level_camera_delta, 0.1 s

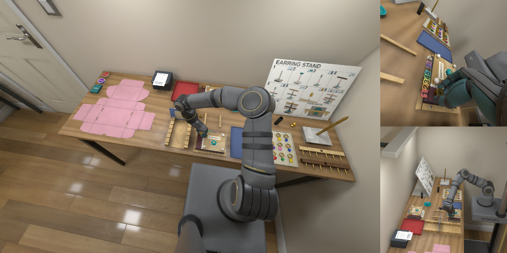R 59 667 347, 0 100 0, 80 0 -60, 13, tips 13 26 105, 18 53 106, 3 50 105. Base. Head 9 60. Camera 708, 0 86 50, 100 0 0

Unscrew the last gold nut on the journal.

R500500500500541500501t500499500i500501500m500501500 B500500500
